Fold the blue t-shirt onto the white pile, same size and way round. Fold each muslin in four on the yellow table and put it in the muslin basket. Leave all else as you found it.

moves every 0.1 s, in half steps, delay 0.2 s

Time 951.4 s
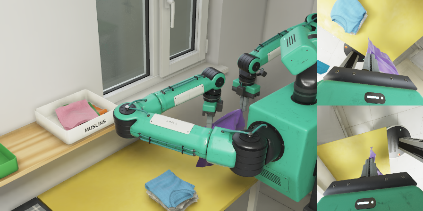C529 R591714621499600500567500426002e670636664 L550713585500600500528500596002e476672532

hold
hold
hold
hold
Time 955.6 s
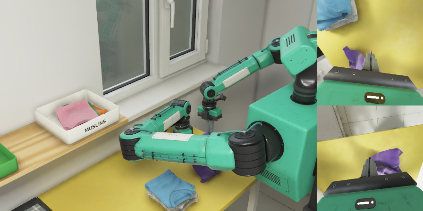C529 R562764653509599490573486433002e638665670 L528763611511599488464515592002e480699535

R477522526500498500500 L478524520496488501500
R478520525499498498500 L479522519497488502500
R481520522499500498500 L481520518498490501500
R481518522499500498500e473522492 L480518516497490499500
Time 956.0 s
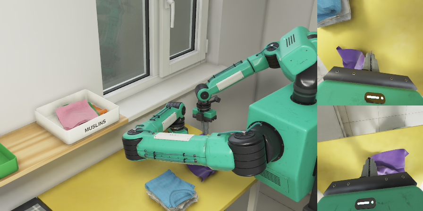C529 R556770658510599489574485434002e633670669 L523769616513598486456519588002e482701538

R481516522e470516492 L478518517496490501500
R481514522500500500500 L479516519497490502500
R483516521 L482516517498490501500
R485512520 L481512515497492499500
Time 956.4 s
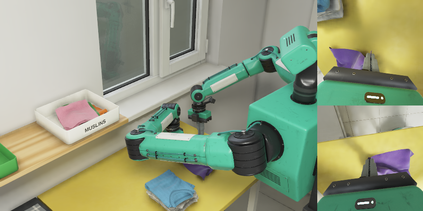C529 R552774663511598487574483435002e627674668 L519773620514598484449521584002e485703541

R484510519 L481512515496492501500
R485510517 L481512515497492502500
R487508516 L483510514498494501500
R487506516 L485508513497494499500
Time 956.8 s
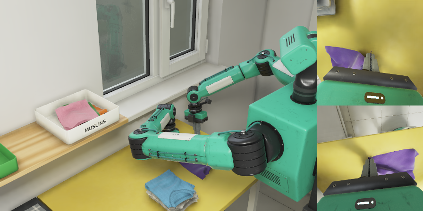C529 R548778668511598487574483435002e624679667 L515776625516597483444523580002e487704544

R490506514 L487508509497494499500
R496504508 L492504503
hold
L499498496499500503500
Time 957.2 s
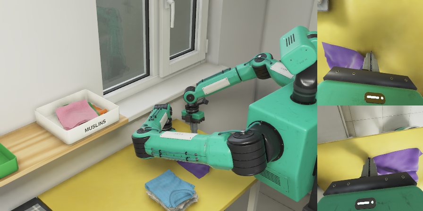C529 R545780671511598487574483435002e620682665 L512779628517597482441525577002e490706547

hold
R501496502
hold
hold
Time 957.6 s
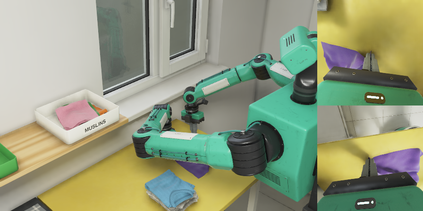C529 R545780671511598487574483435002e620682665 L512779628517597482440524576002e490706547

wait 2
L499498498
R501498502 L496500501500504500500
L494500502502508499500
R498498501502502499500 L492500506502512499500
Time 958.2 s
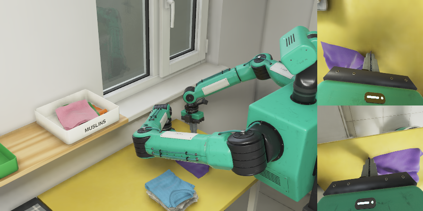C529 R545780671511598487574483435002e620682665 L512779628517597482441524577002e490706547

R498498501503502501500 L490500507503516501500
R499498503503502501500 L488500508503518501500
L488500508504518499500
R498498501501502502500 L490500510504518499500
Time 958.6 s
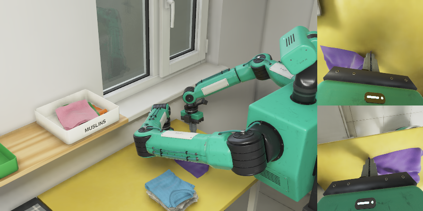C529 R544781672511599488573483434002e620682665 L510779630516597483449523583002e491706549

R498498501501504502500 L488502508504516499500
L490502507503514501500
R500498500 L495500503502512499500
L498498501
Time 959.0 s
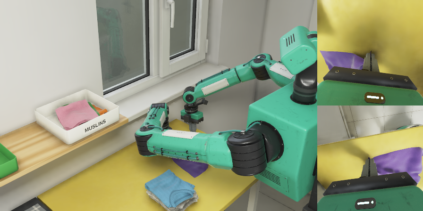C529 R544781672510599488572484432002e620682665 L507780633515598484460520589002e492705550

hold
hold
L501498497501500502500
R502498499502500499540 L501498497501500502540
R502498499502500499540 L501498497500500500540
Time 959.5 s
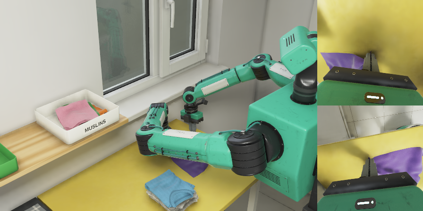C529 R544781673510599488572484432002e620682665 L507780633514598484464520591002e493705551

R501498497500500500527 L501498497500500500540
L502498499500500500540
L502498499500500500540
L502498499500500500534
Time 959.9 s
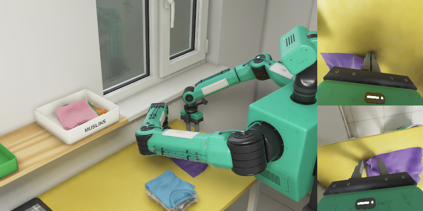C529 R544781673511599488572484432044e619682665 L507780633514598484464520591002e493705551

hold
hold
hold
hold
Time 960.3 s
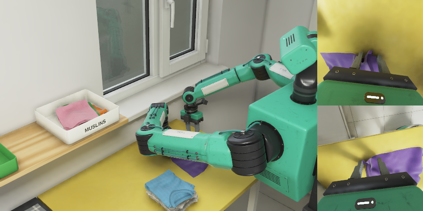C529 R544781673510599488572484432044e619682665 L507780633514598484464520591044e493705551

hold
L501498497
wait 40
L501496497
R500494500 L496484498e499490503
R500492500 L492470496502504499500e493482500
R499490498 L492468496503512501500e492482496
R501490497 L497472495506518501500e492486496
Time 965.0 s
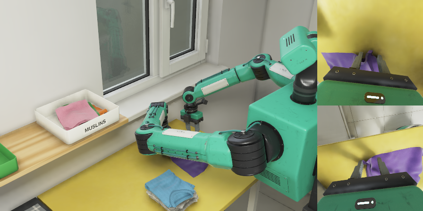C529 R543780673510599488572484432044e619682665 L506778633514598484464520591044e493704551

R502490499 L498474494506520501500
R500488500 L498476494506522501500
R499488498 L501478494507524500500
R501488497 L501480494507526500500
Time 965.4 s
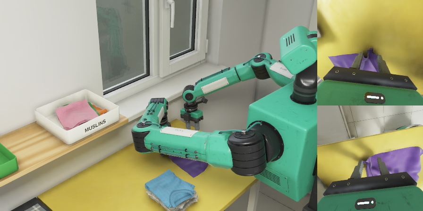C529 R543779673511599488572484432044e620681665 L505772632511598486477516596044e490701549

R502486499501502502500e497492499 L501482494507526503500
R502486499504502502500 L504484495507526503500
R503486498504502502500 L503486493507526500500
R502484496502504503500 L503486493504528499500
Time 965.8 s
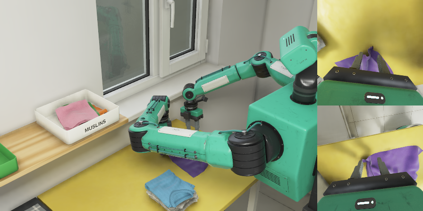C529 R543776673510599489571485431044e620679665 L505768632508599490496510599044e487698546

R502482496504504502500 L503488493503528501500
R505484497504502502500 L505490494503530501500
R507484495504502502500 L504490492503530501500e497488499
R505482494503504505500 L504488492503530501500
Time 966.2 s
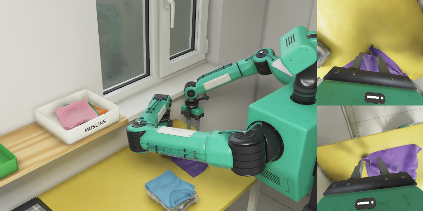C529 R543773673508599492570489429044e622676666 L506766631506600492517507598044e485697544

R504482495503504505500 L503488491502530499500
R507484495504502502500 L505490489502532499500
R507486495504502502500 L506490491503532501500
R505486494504504502500 L508490490503532501500
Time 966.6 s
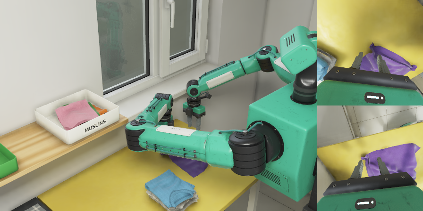C529 R544770672505600494568493427044e625673667 L506764629504600493540505592044e484695543

R507488493 L509490489503532501500
R507490493501500502500 L508492490503532501500
R510490490502500503500 L508492490503534501500
R510488490 L506492488503534501500
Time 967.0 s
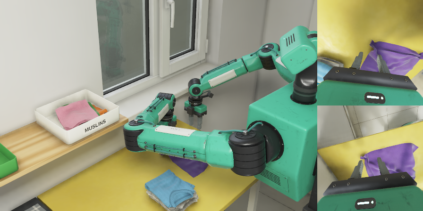C529 R546767671503600496567495426044e627670668 L508762627502600495561503579044e483694541

R511488488e503488501 L506492488503532501500e495492496
R513490487503500501500 L509494489502532499500e496490498
R514490485 L509494489502534499500
R514490485501500502500 L509496489503534501500
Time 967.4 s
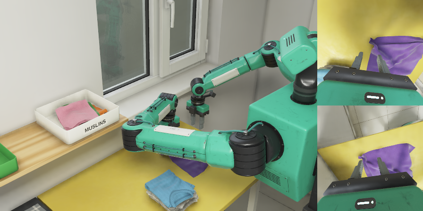C529 R548766669502600498567497426044e630668668 L509761625501600497579502561044e481692539

R514492485 L508496490503532501500
R514494485501500502500 L508496490503532501500
R513494487 L508498490503534501500
R513494487 L510498490502534499500
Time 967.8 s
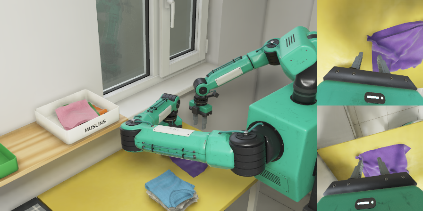C529 R551764666501600499567499426044e633665669 L511760623500600499592501539044e480691538

R513496487501500502500 L509500492500532500500
R511498488 L508500490500532500500
R511498488 L508500490500532500500
R511500488 L509502492500532500500e500498500
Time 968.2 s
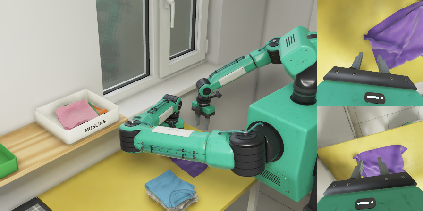C529 R553763664500600500567500426044e635664670 L513760622500600500599500514044e479691536

R510500486 L509502492500530500500e501498502
R509502489 L509502492500530500500e500498500
R509502489 L509504492500530500500e501502502
R509502489 L510504493500530500500e501502502
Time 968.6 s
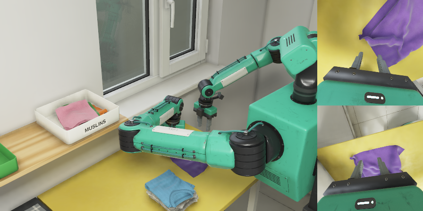C529 R555764661500600500567500426044e637664670 L514761620500600500599500490044e479691535

R509502489 L510504493500530500500e501502502
R509504489 L510504493500528500500e502502503
R508504490 L509506492500528500500e502502503
R508504490 L509506492500528500500
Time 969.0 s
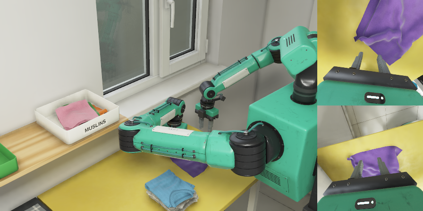C529 R557765659500600500567500426044e638664670 L516762619500600500594500467044e478691535

R508506490 L509506492500526500500
R509506492 L510506493499524498500
R507504493 L510506493499524498500
R506504491 L508506494500524500500
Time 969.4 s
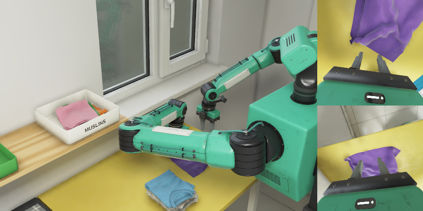C529 R558766657500600500567500426044e638664670 L518764618500600500586500449044e478691535

R506504491 L508506494501524502500
R505504494 L508506494500522500500
R505504494 L508506494500520500500
L508506494500518500500
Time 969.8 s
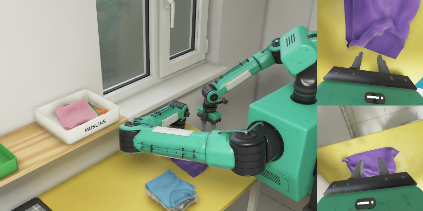C529 R560768656500600500567500426044e639665670 L520766617500600500575500434044e479692535

R502500496 L507504495500512500500
hold
hold
L499498498
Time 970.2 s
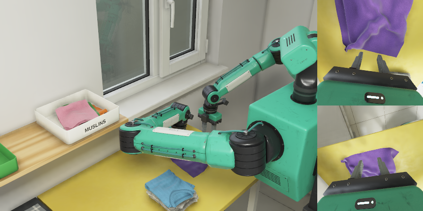C529 R560768655500600500567500426044e639665671 L521767616500600500567500426044e479692535

hold
hold
L501498497
L499498496
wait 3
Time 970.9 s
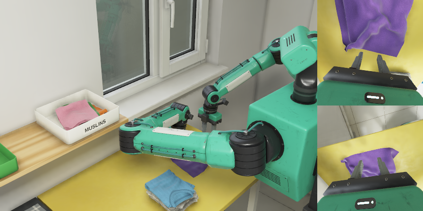C529 R560768655500600500567500426044e639665671 L521767616500600500567500426044e479692535

R501502497 L500502500
R499508498e489504498 L498508501500502500500
R500512500502498499500e486506497 L499512503
R498514501e489508498 L499514503500502500500
R500518500e496520501 L498518504
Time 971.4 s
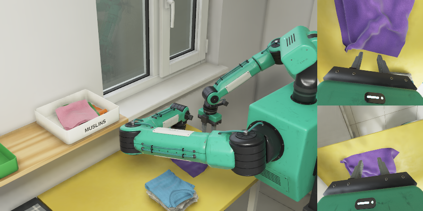C529 R560770655500600500567500426044e638665670 L520768616500600500567500426044e479693535

R500518500500498500500e502530503 L496520505500502500500
R501520502e501530502 L496520505
R499522503e498530501 L498520504501504502500e506508508
R498522501500498500500 L498520504
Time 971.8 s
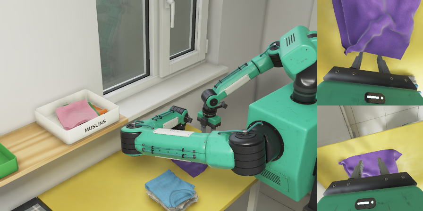C529 R560774656500600500568500427044e637669671 L520773618500600500566500425044e480695536

R498518501 L497516507500502500500
R501520497 L498522501
R498514501501498502500 L497516502500502500500
R498512501 L498512501
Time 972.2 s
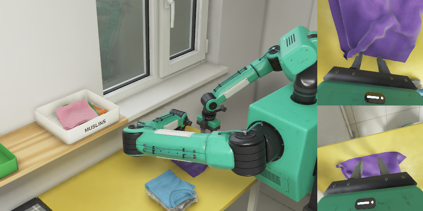C529 R560779657500600500569500428044e637674671 L519778619500600500564500423044e481697538

R500508500 L498508501
L500504500
R501500497
hold
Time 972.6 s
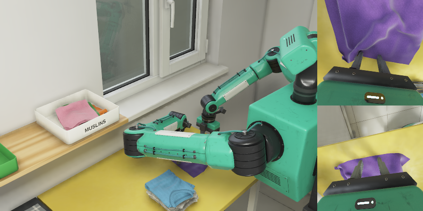C529 R559782657500600500570500428044e636676670 L518781620500600499564500423044e482699538

hold
R502500499 L502500499
R502502499 L502502499
R501504497 L501504497
R501504497 L501504497
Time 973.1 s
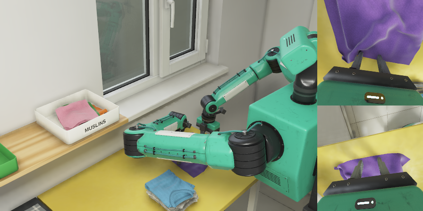C529 R559782657500600500570500428044e636676670 L519781620500600500564500423044e482699539

hold
L500502500
L500502500500502500500
hold
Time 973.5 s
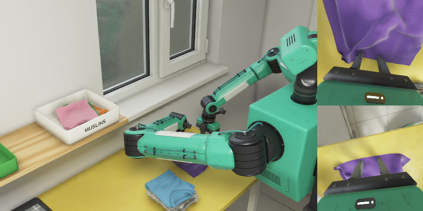C529 R559783657500600500570500428044e636676670 L519781620500600500564500423044e482699539

L501502497
R501504497500500500497 L501502497500500500497
L501502497500500500496
R502504499500500500497 L501502497500500500497
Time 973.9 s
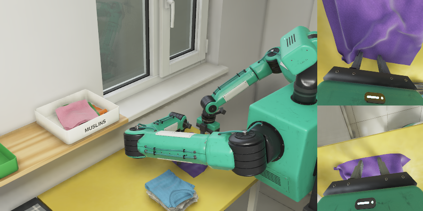C529 R559783657500600500570500428044e636676670 L519781620500600500563500422044e482699539

hold
R502504499500500500497 L501502497500500500497
hold
R502504499500500500497 L500502500500500500497
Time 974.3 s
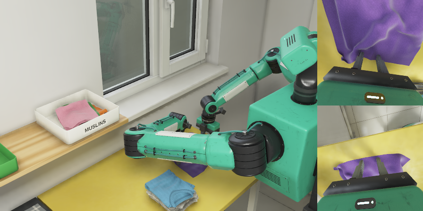C529 R559783657500600500570500428039e636676670 L519781620500600500563500422038e482699539

hold
R502504499500500500497 L501502497500500500497
hold
R502504499500500500497 L501502497500500500497
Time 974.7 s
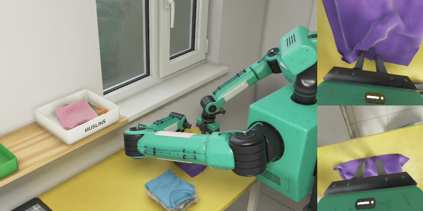C529 R559783657500600500570500428033e636676670 L519781620500600500563500422032e482699539

hold
R502504499500500500497 L501502497500500500497
hold
R502504499500500500497 L502502499500498500497
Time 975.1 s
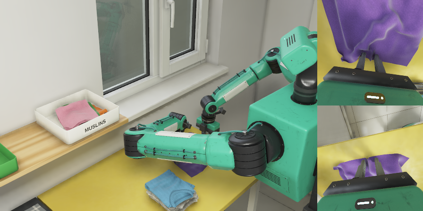C529 R559783657500600500570500428027e636676670 L519781620500600500563500422026e482699538

hold
R502504499500500500497 L501502497500500500497
hold
R502504499500500500497 L501502497500500500497
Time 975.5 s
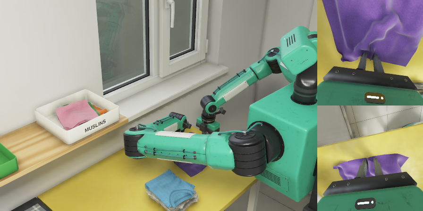C529 R559783657500600500570500428021e636676670 L519781620500600500564500423020e482699538

hold
R502504499500500500497 L499502498500500500497
hold
R502504499500500500497 L502502499500500500497
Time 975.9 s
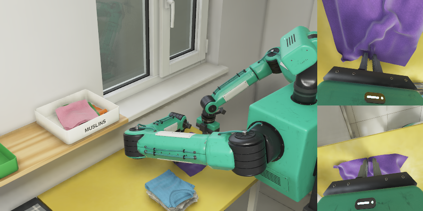C529 R559783657500600500570500428016e636677670 L519781620500600500563500423015e482699538

hold
R503504498500500500497 L501502497501500502497
hold
R503504498500500500497
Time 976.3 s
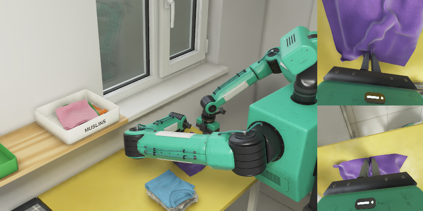C529 R559783657500600500570500428010e636677670 L519781620500600500563500423008e482700538

hold
hold
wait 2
R502504499500500500508
hold
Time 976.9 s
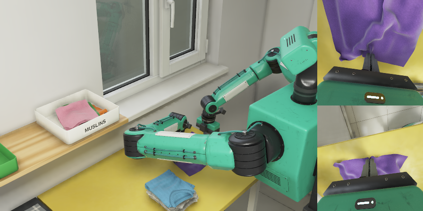C529 R559783657499600500570500428002e636676670 L519781620500600501563501423002e482699538

hold
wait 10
R503504498500500500490
hold
hold
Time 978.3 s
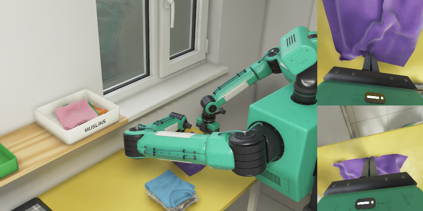C529 R559783657499600500570500428002e636677670 L519781620500600501563501423002e482699538

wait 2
R502498499 L499496498
R502490499 L499490498
R502482499 L502482499
R503478498 L501478497
R502476499 L499474498
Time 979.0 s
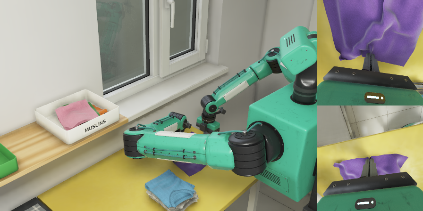C529 R559782657499600500570500428002e637676671 L518781620500600500563500423002e482699538

R500474500 L499474498
R500472500e496482498 L499472498e499496503
R499470498e496482498 L499470498e498482504
R499468498 L496468498
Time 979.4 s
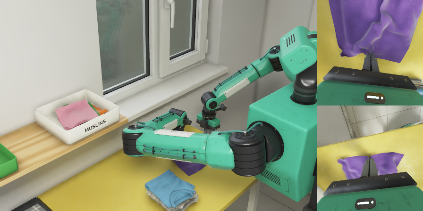C529 R559777657499600500570500428002e638674671 L518776620500600500563501423002e481697538

R500466500 L496466498
R500466500 L497466499
R498466501 L497466499
R498464501 L497464499
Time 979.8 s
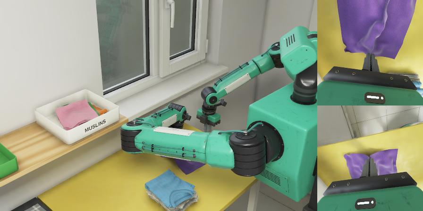C529 R559770658499600500570500428002e639669671 L517769620500600501563501423002e480693537

R498462501502502499500 L496462501499498498500
R497460502 L493460500499496498500
R495460503500502500500e498478497 L491460501500496500500
R493460505 L491462501
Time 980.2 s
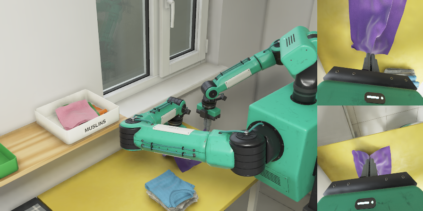C529 R558763658500600500569500428002e641666671 L517761620500600500564500423002e479689537

R493462505500502500500 L491462501500498500500e498480501
R495464506 L488464503500496500500e499478503
R493466507500502500500 L487466506
R492468506 L489470505500498500500
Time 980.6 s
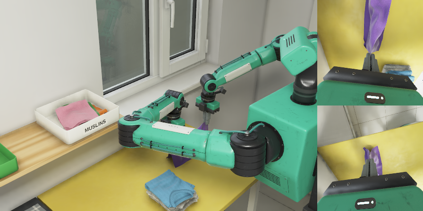C529 R557754660500600500568500427002e642661670 L515753621500600500565500424002e478685536

R490470507500502500500 L486472505500498500500
R488474511 L483472507
R486476512 L481474508
R484478511 L481478511
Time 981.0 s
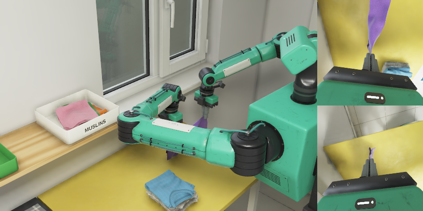C529 R555748662500600500567500426002e642658670 L512747622500600500567500426002e478681536

R482480512 L479480512
R485484513 L479486512
R485490513 L482492512
R486498512 L485496513
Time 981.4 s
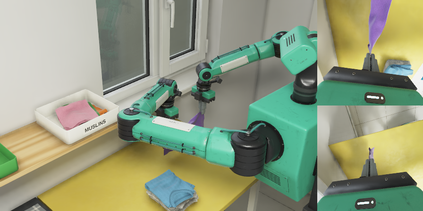C529 R551743665500600500567500426002e640657670 L507742625501600500567500426002e478679537

R488502511 L488500511
R491504511 L490504510
R491506508 L492506510
hold
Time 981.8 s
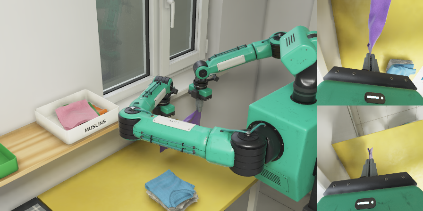C529 R548742668500600500567500426002e637658669 L503741628501600500567500426002e479679538

R500500500
hold
hold
hold
